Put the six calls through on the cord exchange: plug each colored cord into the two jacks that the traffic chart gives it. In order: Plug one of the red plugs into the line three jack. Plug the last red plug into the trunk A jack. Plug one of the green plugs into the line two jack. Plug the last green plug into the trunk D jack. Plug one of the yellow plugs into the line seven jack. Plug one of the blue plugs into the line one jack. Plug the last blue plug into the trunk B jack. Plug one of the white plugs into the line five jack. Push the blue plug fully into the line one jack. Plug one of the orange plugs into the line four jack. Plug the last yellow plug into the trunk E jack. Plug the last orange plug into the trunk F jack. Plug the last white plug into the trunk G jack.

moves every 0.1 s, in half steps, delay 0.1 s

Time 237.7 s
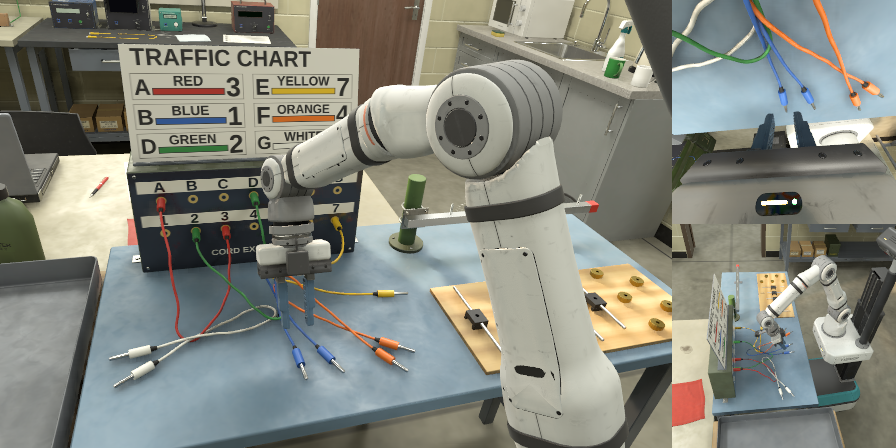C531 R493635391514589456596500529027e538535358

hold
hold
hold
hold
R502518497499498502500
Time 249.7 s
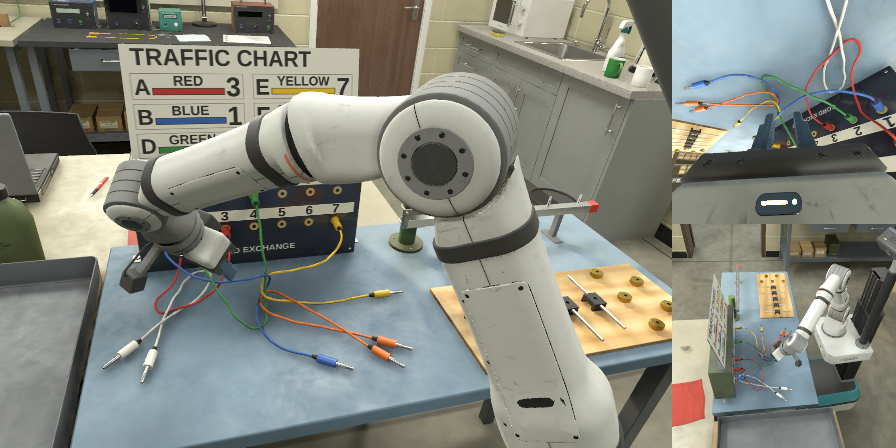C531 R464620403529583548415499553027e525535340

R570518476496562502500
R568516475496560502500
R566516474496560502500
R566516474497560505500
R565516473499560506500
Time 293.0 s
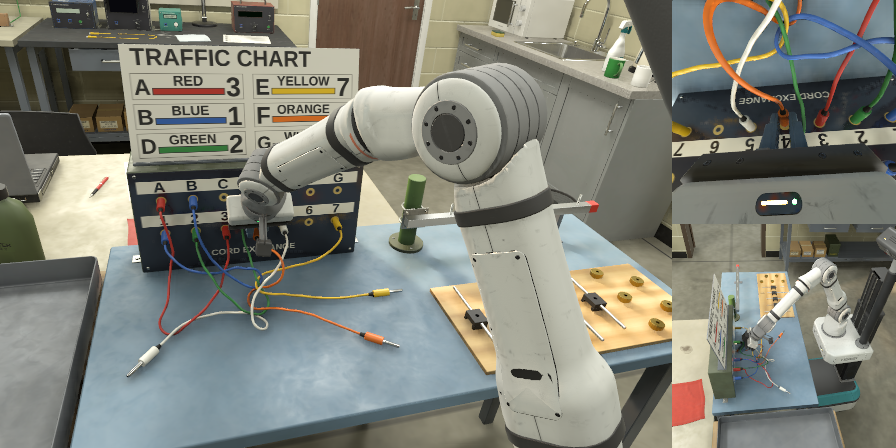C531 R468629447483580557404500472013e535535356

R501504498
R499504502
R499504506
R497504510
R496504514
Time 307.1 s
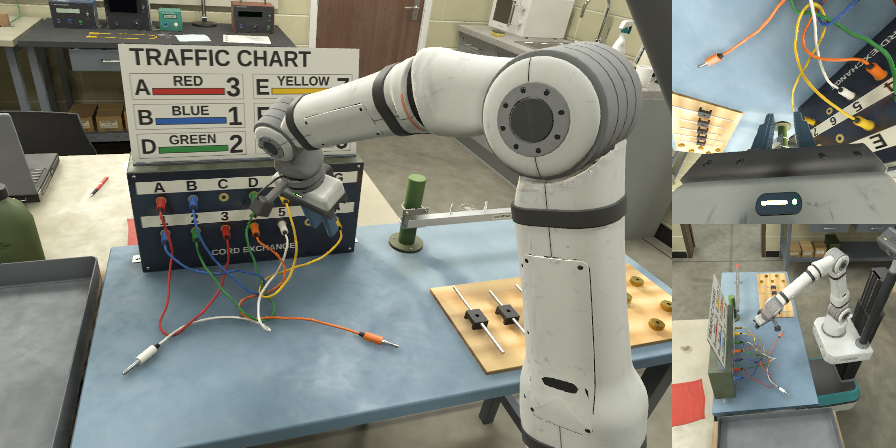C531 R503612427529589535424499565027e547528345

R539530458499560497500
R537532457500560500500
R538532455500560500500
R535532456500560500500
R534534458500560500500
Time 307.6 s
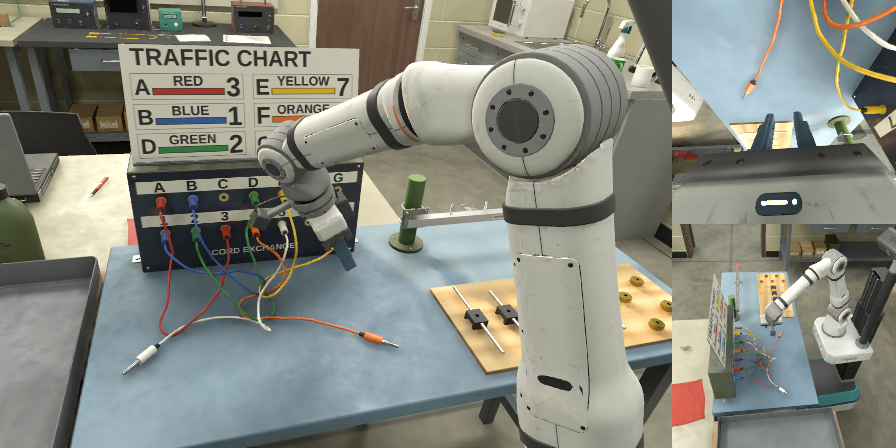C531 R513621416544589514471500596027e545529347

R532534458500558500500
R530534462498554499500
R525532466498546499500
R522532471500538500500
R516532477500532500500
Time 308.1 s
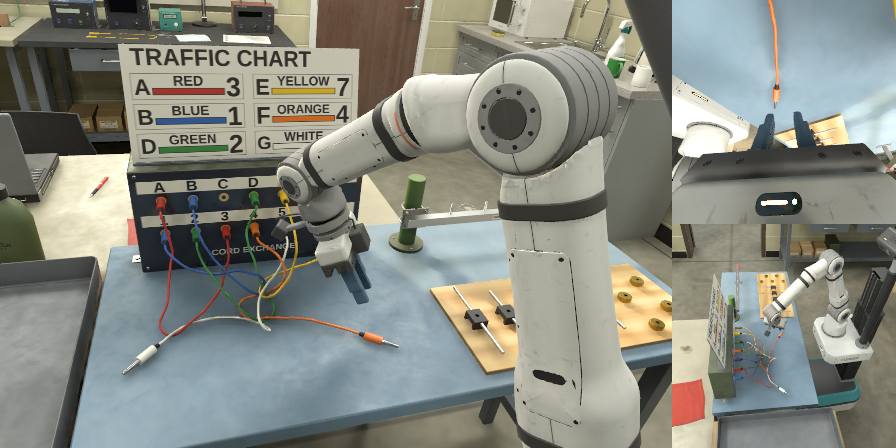C531 R521630406545589491519500598027e545530350

R513530482500526500500
R506524490500518500500
R504518493500510500500
R502510497
R501504498500502500500
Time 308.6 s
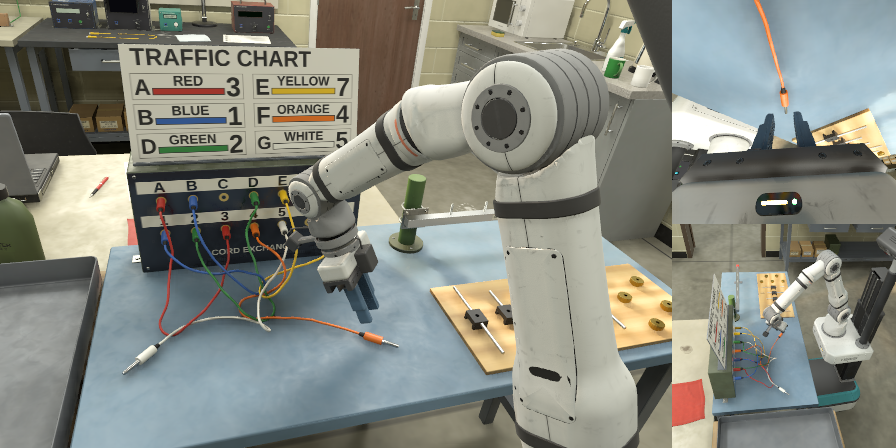C531 R523637402543589483537500593027e545531353

hold
hold
R504516500499498502500
R509534501
R509542501500498500500
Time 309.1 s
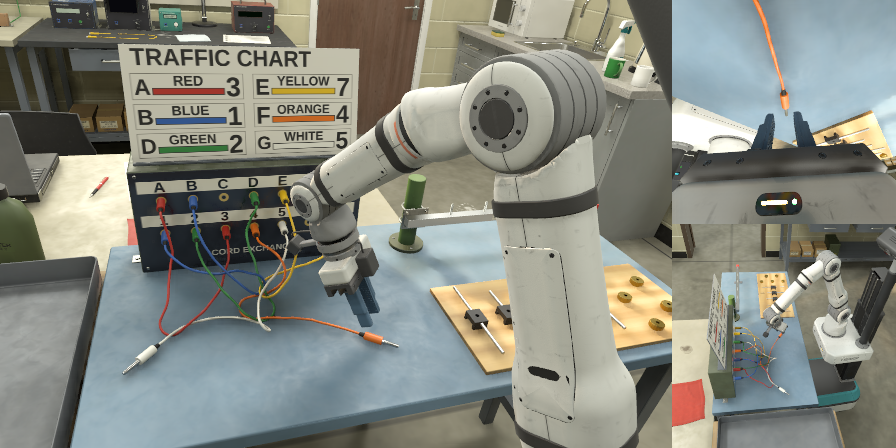C531 R524640402543589483537500593027e544531353

R507542500500498500500
R505534499
R503526499
R500516500
R500508500
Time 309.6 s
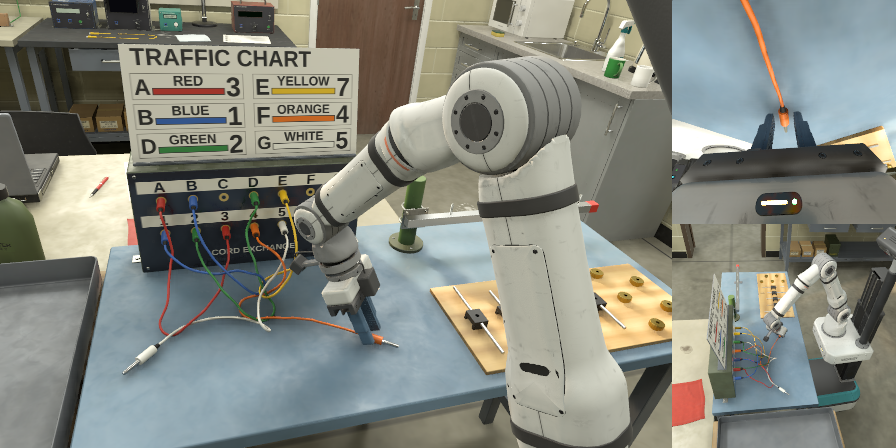C531 R525649402543589483536500593027e542533358

hold
hold
R500500500500500500473
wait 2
R500500500
hold
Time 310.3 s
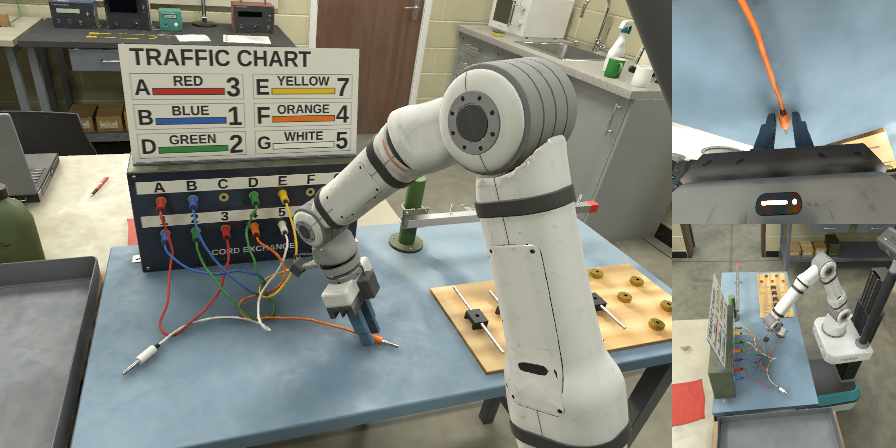C531 R525650402543589483536500593018e541534358

hold
hold
hold
R502480501500488500500
R501456503500476500500
R498438508500466500500
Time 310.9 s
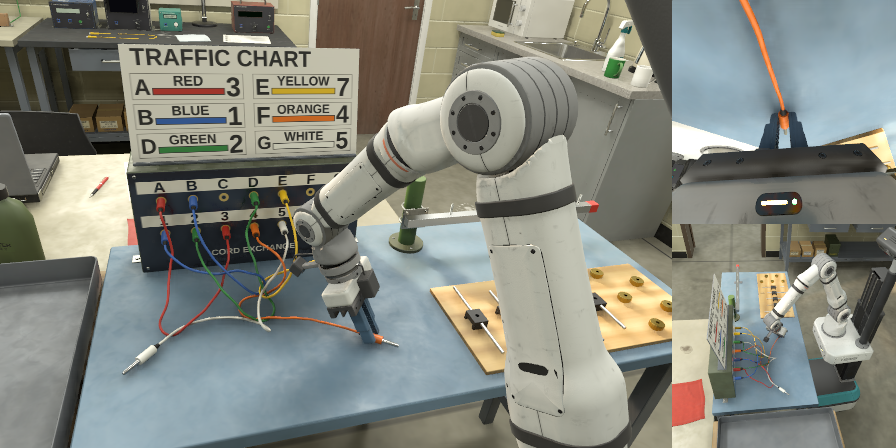C531 R525648402544589485533500595013e542533357

R493434516500456500500
R487440525500448500500
R484446530500444500500
R480454537500442500500
R477462542500442500500
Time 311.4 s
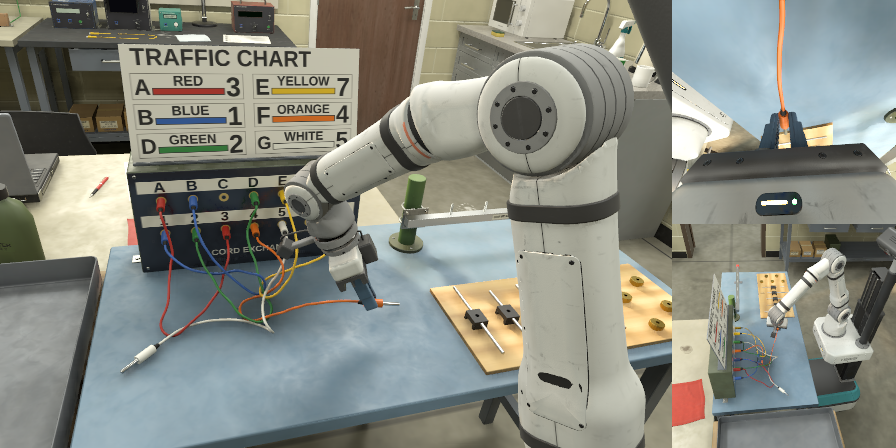C531 R523632407546589504491500600013e547528347

R474466543500442500500
R474466543500442500500
R476466541500442500500
R474466540502442501500
R471466541502442501500
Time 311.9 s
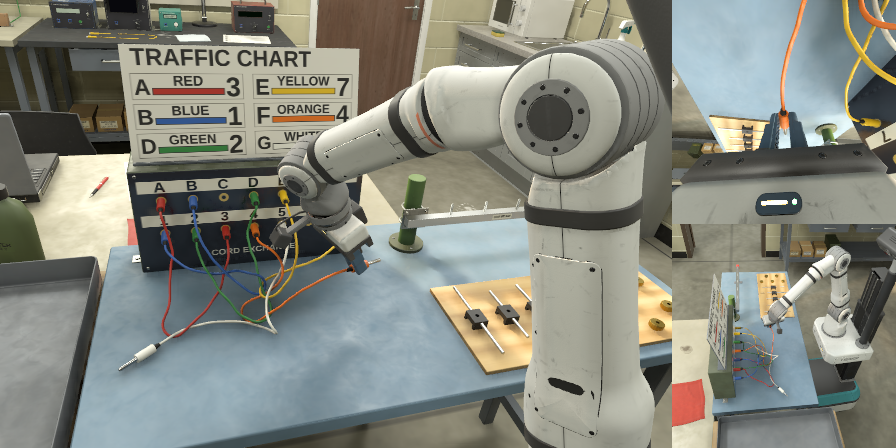C531 R516622419537589527440501580013e550526343

R471468541500440500500
R472468539500440500500
R472466539500442500500
R470466538500442500500
R470468538500442500500
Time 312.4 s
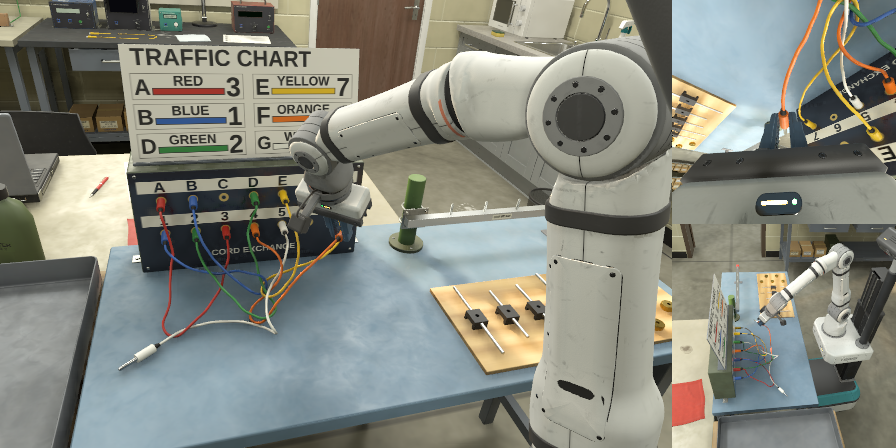C531 R508613429517589542407500537013e554525340

R472470535500446500500
R475476534500450500500
R477486535502456501500
R479498536502462501500
R481510535500470500500
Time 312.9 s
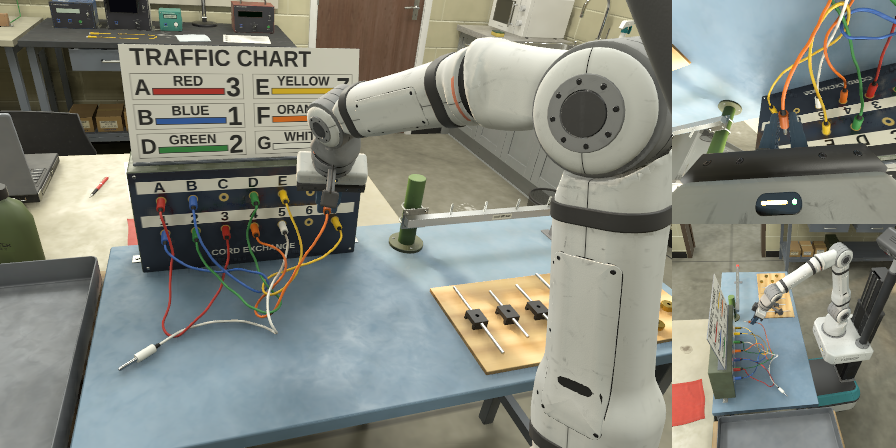C531 R501607439495589546401500490013e555525341

R485522533498478499500
R490520524500488500500
R495514516500494500500
R499506506
hold
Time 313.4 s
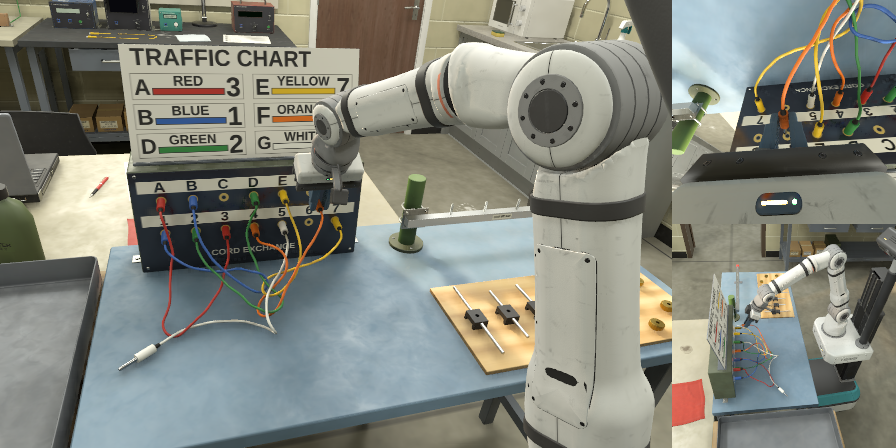C531 R498611447488589544404500472013e553527348

hold
hold
hold
hold
R499498502
R497498505499500502500
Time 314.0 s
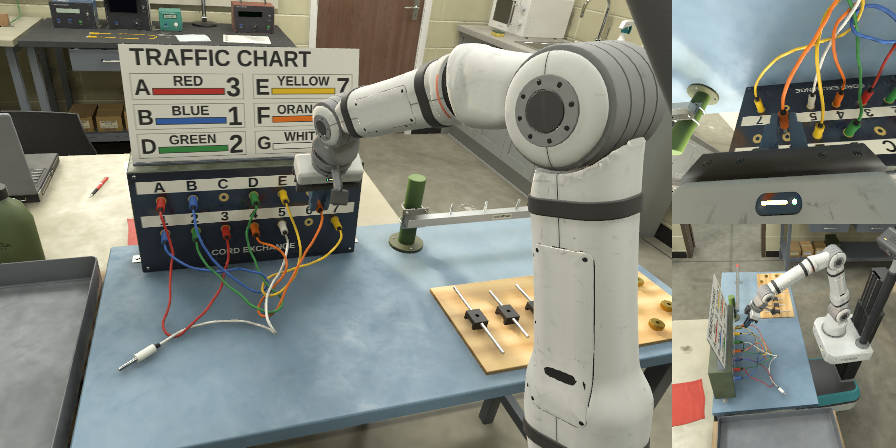C531 R497611447488589544404500472013e552527348

R496498507
R496498507
R496500507
R497500510
R497500512
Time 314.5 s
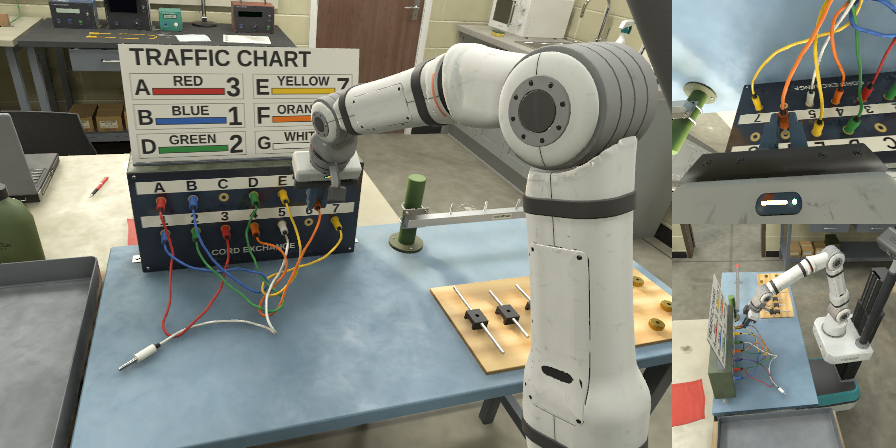C531 R496611449487589544404500472013e552528349

R498500511
R498500511
R497500510
R497500510
R498498511
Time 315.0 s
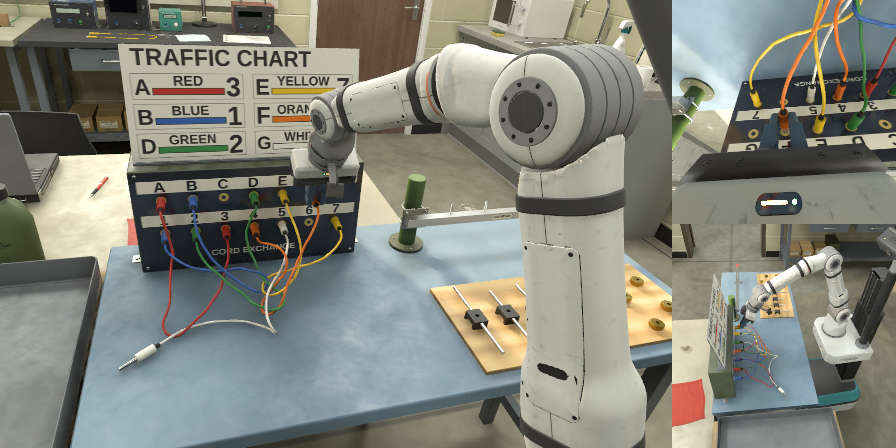C531 R496611452487589544404500472013e550529352

R497500512
R496500514
R496500514
R496500514
R495500516
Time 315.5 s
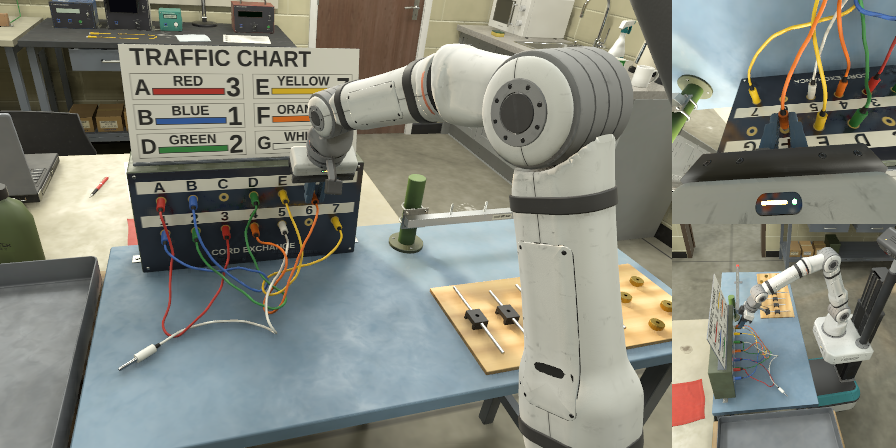C531 R495611454487589543404500472013e549530354

R493500519
R499502502500500500500
R500500496502500501500
hold
hold
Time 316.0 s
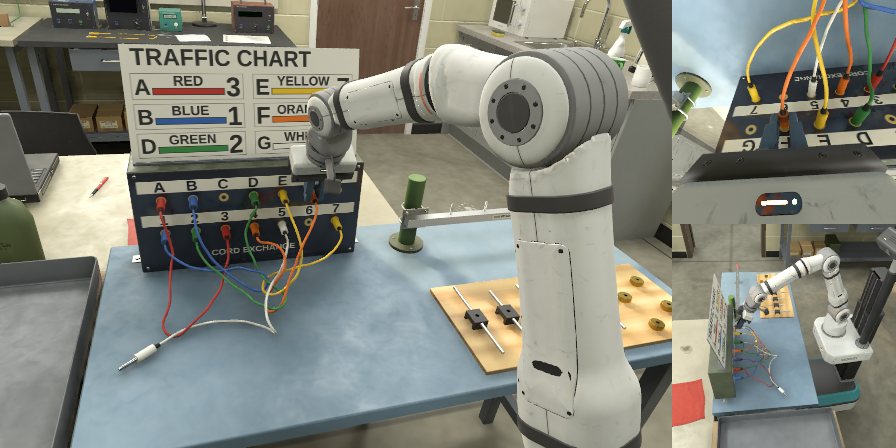C531 R495611455487589544404500472013e549530354

hold
hold
R502498492
R503498490
R503498490500500500500
hold
R502498492
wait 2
R500498496
R500498500
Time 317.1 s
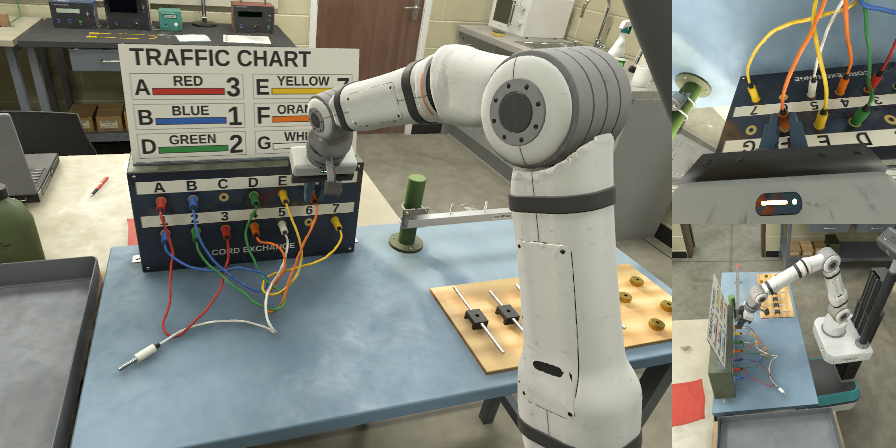C531 R495611455487589545404500472013e549530354

R500498504
R498498508
R497498512
R496500514
R495500516502500501500
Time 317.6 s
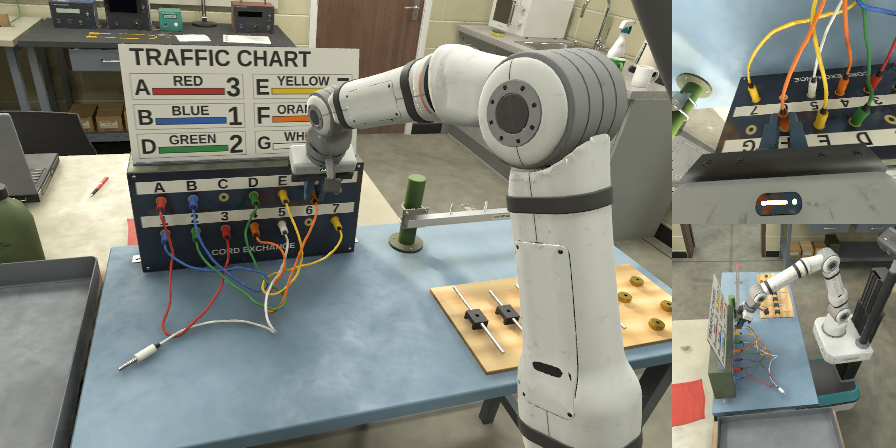C531 R495611455487589543404500472013e549530355

R495500516500500500500
R494500518
R494500518
R493500519502498501500
R494500522502498501500
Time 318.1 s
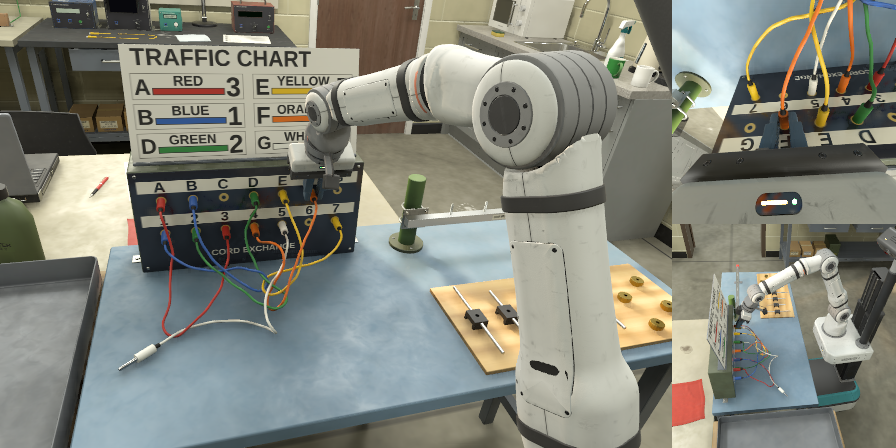C531 R494611456488590542404500472013e548531357

R493500524
R500502504500500500500
hold
hold
hold
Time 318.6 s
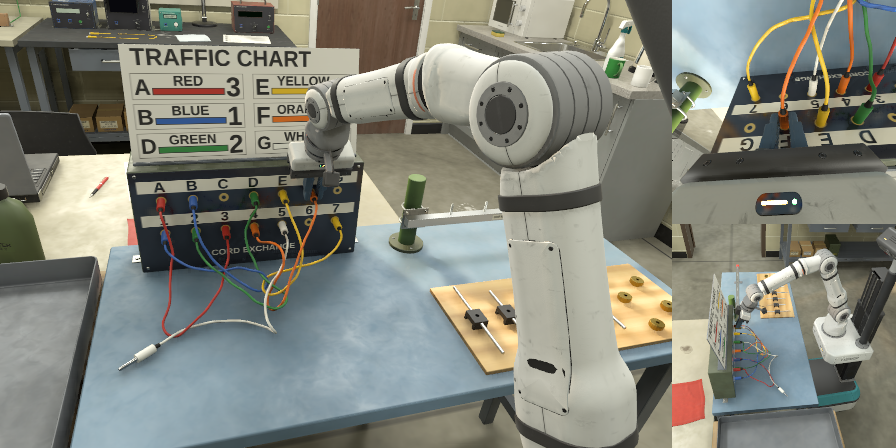C531 R494611457488591540404500472013e548532357

R498502503
hold
R499502502
R501502498
hold
R499502497
hold
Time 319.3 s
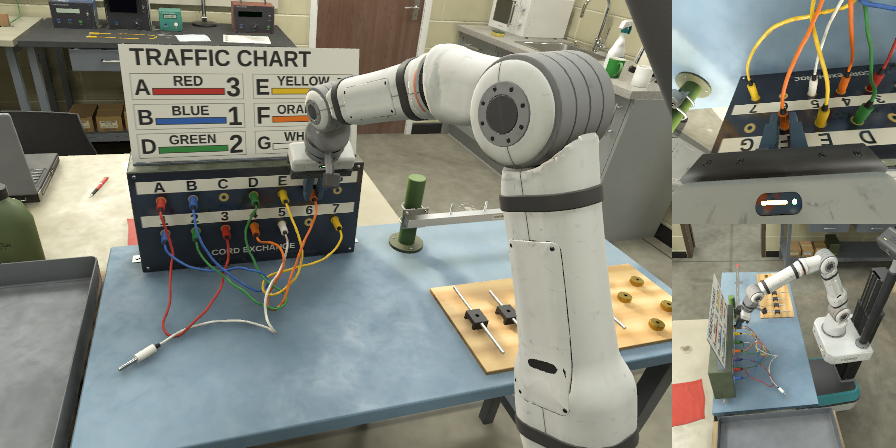C531 R494611457488591541404500472013e548531357

hold
R500500500500500500500
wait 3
R500500500500500500514
R501500498
R500502496497500501500
hold
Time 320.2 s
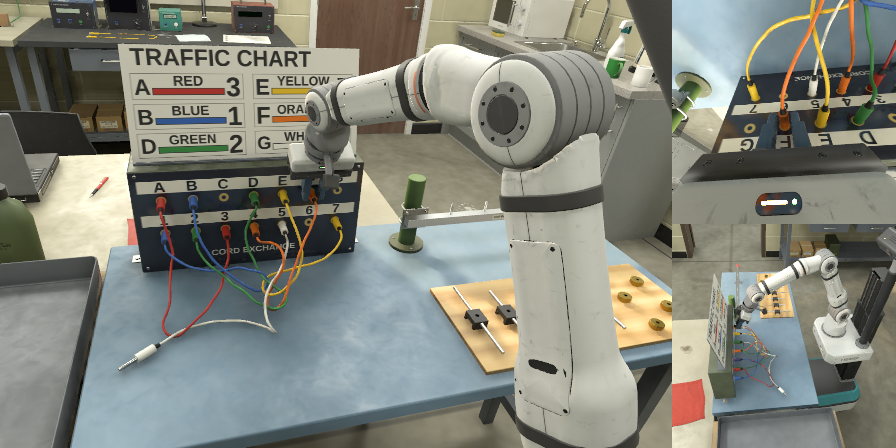C531 R494611456488590541404500472024e548531357

R502494497
R504478486500498500500
R501464468500492500500
R484462449500478500500
R467470438500464500500
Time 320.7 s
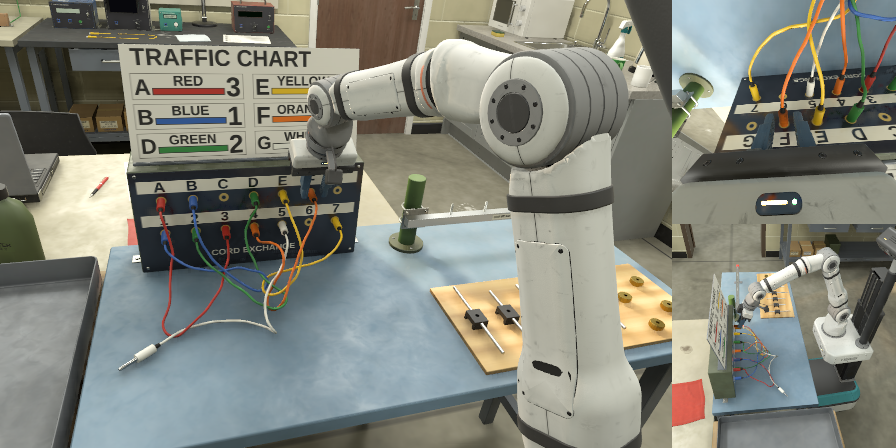C531 R495607453487591540405500470027e550530353

R451486438500452500500
R441500439500444500500
R437508442500442500500
R437510442499442502500
R438514440499442502500
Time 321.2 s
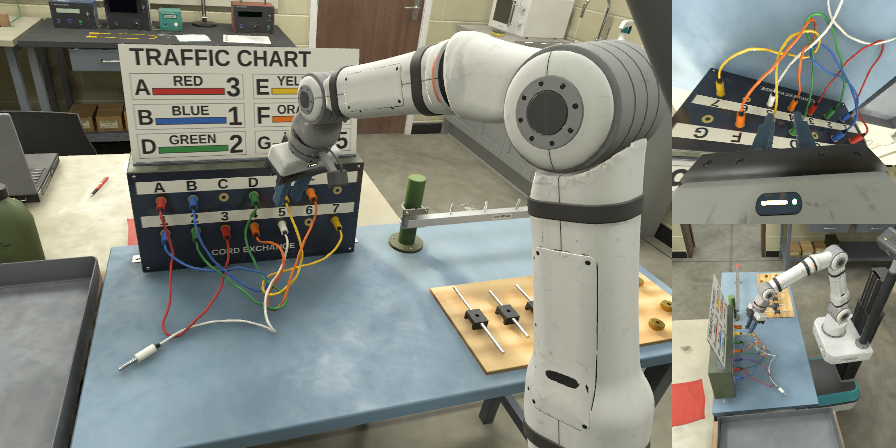C531 R481604436471591531427500432027e551527346

R438520440501442503500
R438524440501442503500
R441526439499442502500
R442528440500442500500
R442528440499442502500
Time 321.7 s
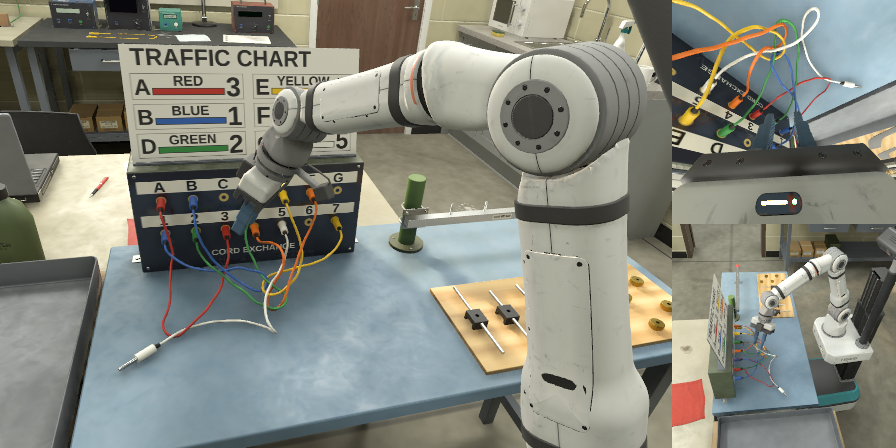C531 R465610420458590512472500404027e547528347

R442530438499442502500
R443532439499442502500
R443536439499442502500
R447542441499442502500
R451548445499446502500
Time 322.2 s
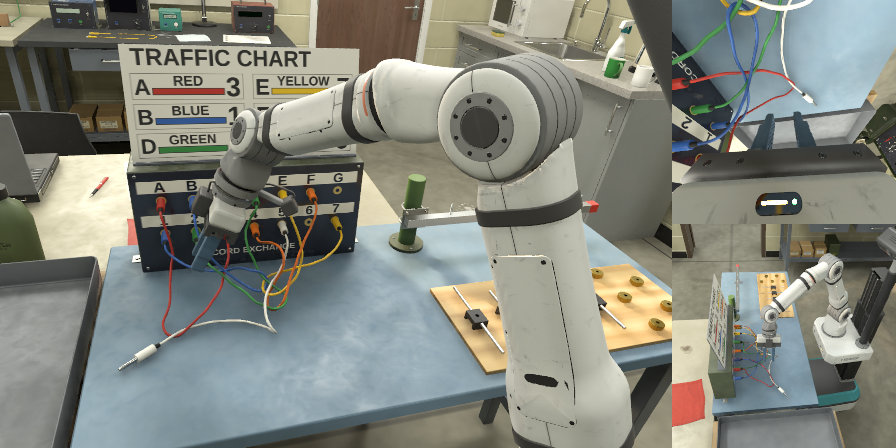C531 R449618404457590488526500403027e538532351

R455548450499452502500
R463548457499460502500
R469544466499466502500
R477542472500472500500
R482536480500478500500
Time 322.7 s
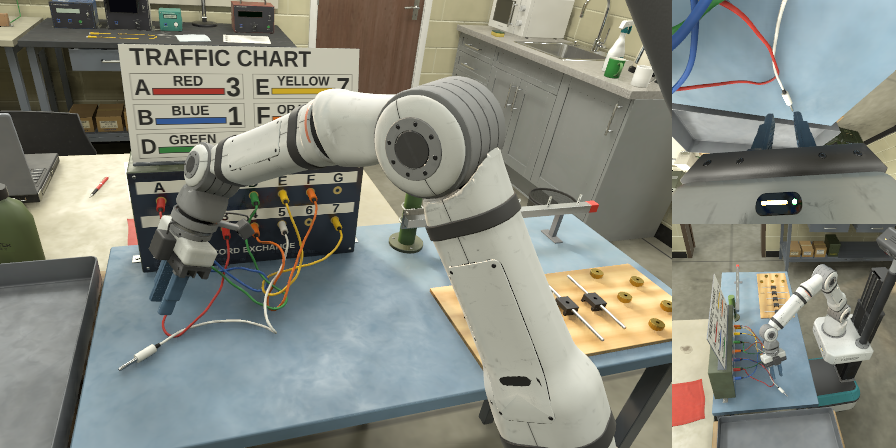C531 R438631391465589471564500423027e525540356

R489526487500486500500
R495516492500492500500
R498506496
hold
hold
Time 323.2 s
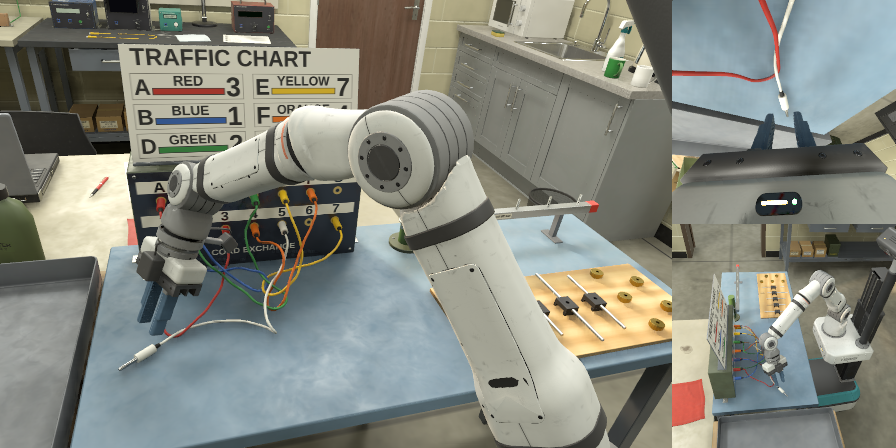C531 R435637388469589467573500431027e520543358

R498516496499492502500
R493534491498484503500
R492542490496484502500
R493538491497488501500
R498532496
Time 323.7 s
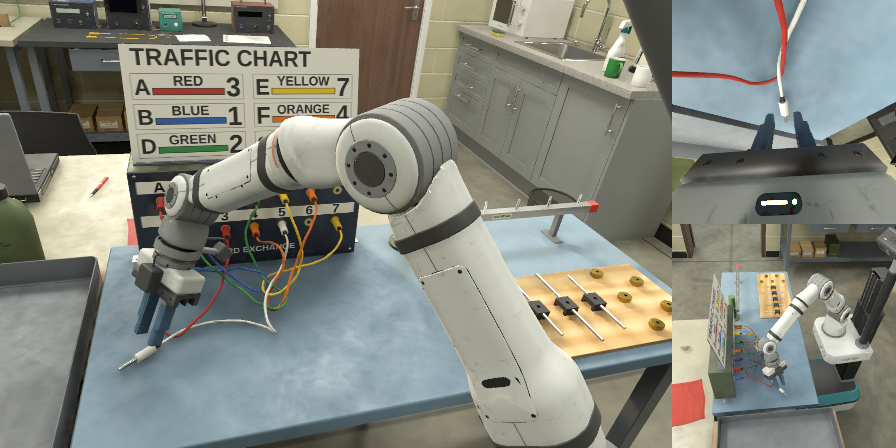C531 R434643386471588464578500438027e517547360

R498526499
R500516500
R501508498
hold
R500500500
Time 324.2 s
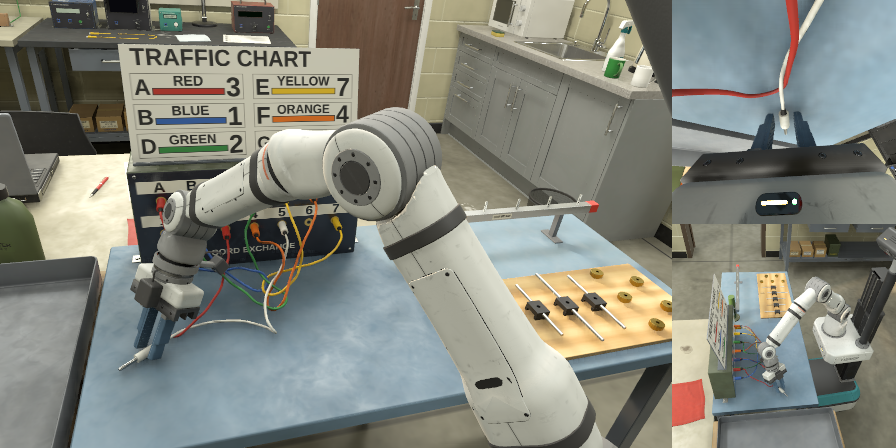C531 R434649386472588462580500440027e514549361

R500500500500500500473
hold
hold
R500500500
hold
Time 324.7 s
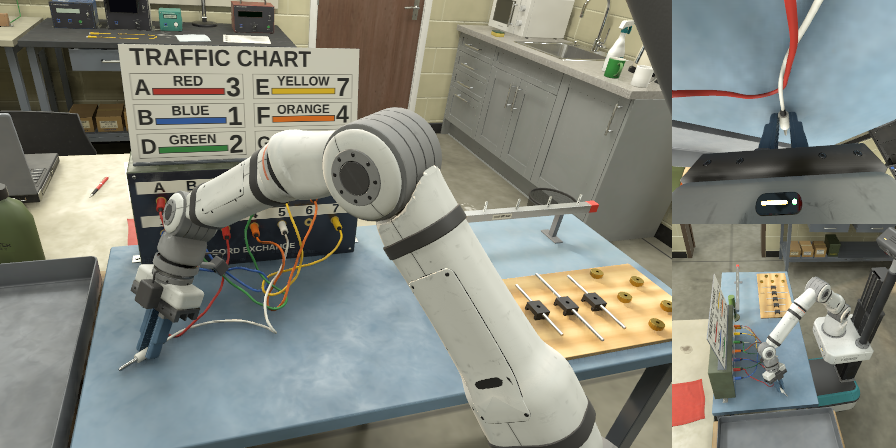C531 R434650386472588462580500440014e514549361

hold
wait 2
R498488487502506501500
R497474473502514501500
R501454459502524501500
R508446451500534500500
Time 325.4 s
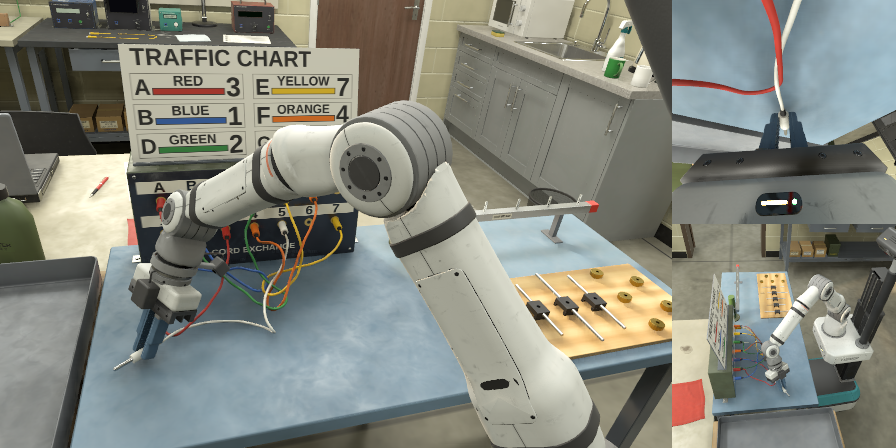C531 R433646382469588465575501434013e516547358

R523440453500546500500
R538440460500556500500
R550444474500560500500
R559454486498560499500
R567462498498560499500
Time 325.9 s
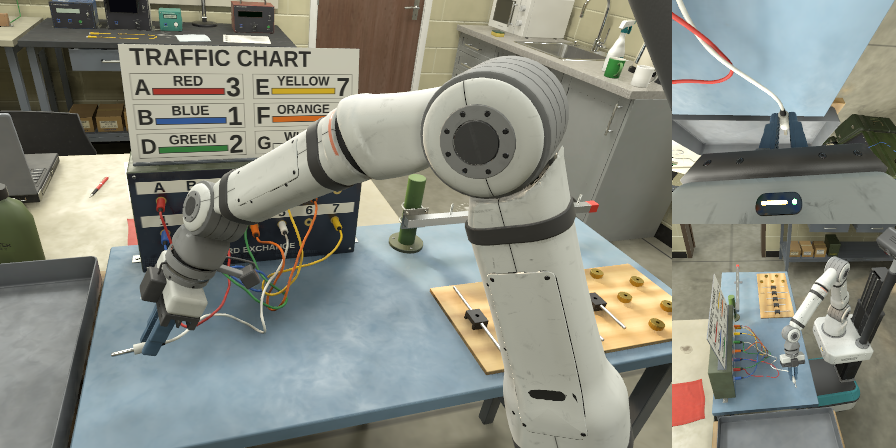C531 R442631372456588484536501407013e534531343

R573466506500562500500
R577468515501562498500
R581468525501560498500
R581468536501560498500
R583468545501560498500
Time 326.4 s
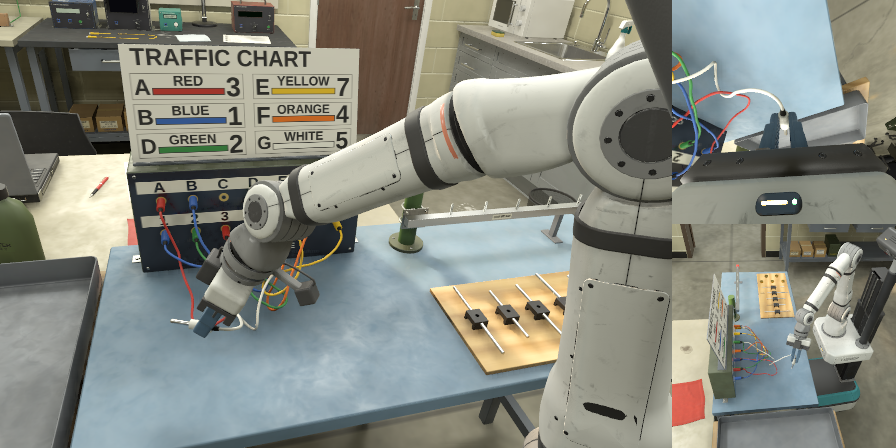C531 R463622376454588509480500402013e556523329

R582472553501556498500
R580476561501550498500
R578478565499548497500
R576476568499546497500
R574476572501544498500
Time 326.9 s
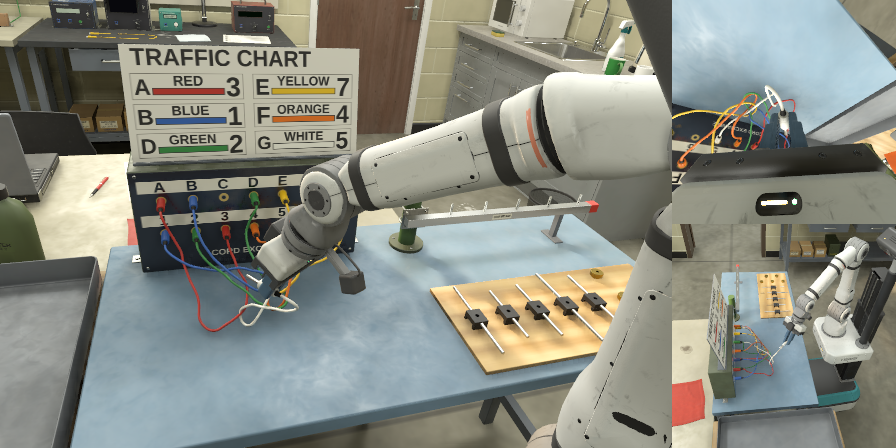C531 R484615391464588529437500422013e569522321

R570480574501542498500
R564482580501538498500
R559484584501536498500
R552484589501532498500
R546486590499526497500
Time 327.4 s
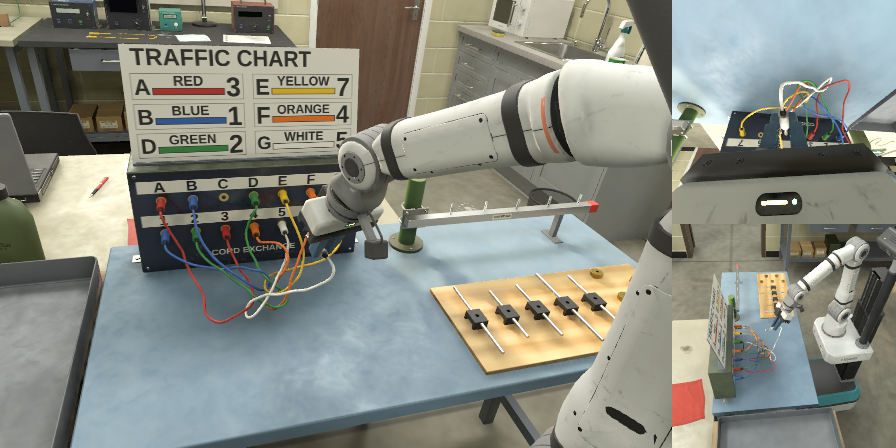C531 R501610411476588540414500450013e570522321

R540490593499522497500
R534492595501518498500
R530494590501516498500
R524498584501514498500
R513506575501512498500
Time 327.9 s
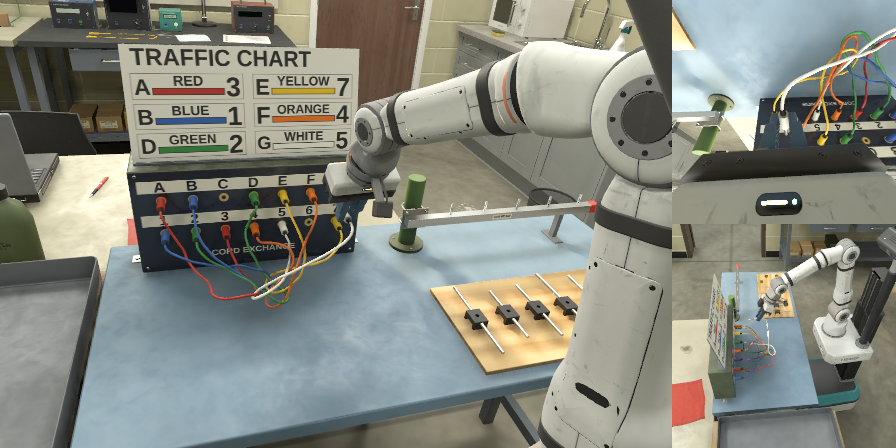C531 R511608435485589543406500466013e563523333

R503512565
R500514551502504501500
R496514537
R496510526
R497508517
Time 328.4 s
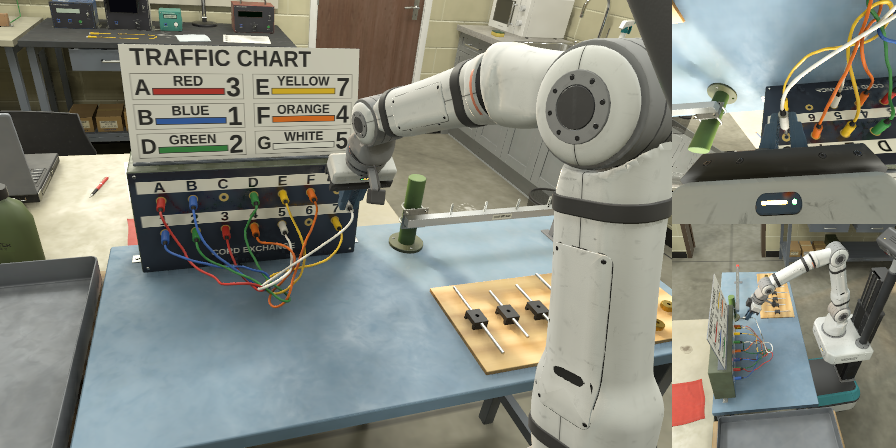C531 R511611450487589544404500471013e558526345

hold
R499500502
hold
R500500500
hold
R501498503
R499498506498502499500
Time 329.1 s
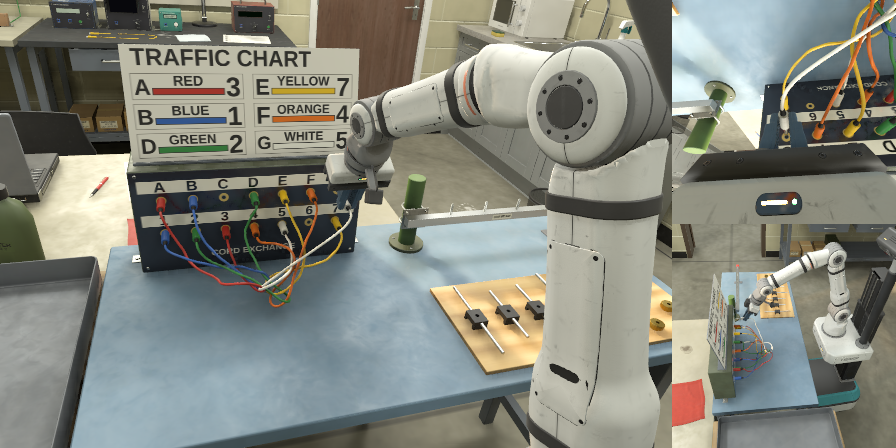C531 R511612451487588545404500471013e557526347

R498498508
R496498507
R498498508
R498500511
R497500512
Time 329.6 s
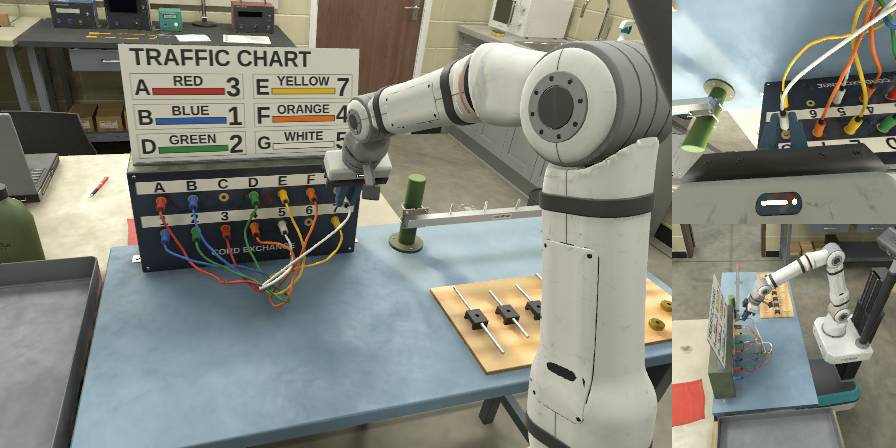C531 R510611453487589544404500472013e556527349

R497500510
R498500511
R498500511
R497500512
R497500512
